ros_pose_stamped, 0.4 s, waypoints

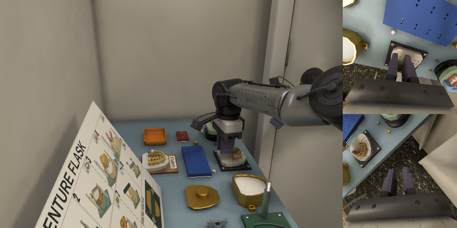R 335 -184 93, 57 0 -82, -20 -97 -14, 16. L 493 -26 66, 1 -1 -100, 45 -89 1, 13. Base. Camera 474 751 501, 21 -90 -39, -97 -22 -1
right_pose: {position: {x: 0.3348, y: -0.1840, z: 0.0927}, orientation: {x: -0.947, y: 0.119, z: -0.296, w: 0.037}}
right_gripper: {position: 0.0163}
left_pose: {position: {x: 0.4932, y: -0.0260, z: 0.0659}, orientation: {x: 0.973, y: 0.231, z: 0.004, w: 0.004}}
left_gripper: {position: 0.0131}
base: {forward: 0.0000, left: 0.0000, turn_left: 0.000}

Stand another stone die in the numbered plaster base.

right_pose: {position: {x: 0.3348, y: -0.1840, z: 0.0917}, orientation: {x: -0.947, y: 0.119, z: -0.296, w: 0.037}}
left_pose: {position: {x: 0.4872, y: -0.0280, z: 0.0491}, orientation: {x: 0.972, y: 0.237, z: 0.000, w: 0.000}}
left_gripper: {position: 0.0084}
base: {forward: 0.0000, left: -0.0001, turn_left: 0.000}
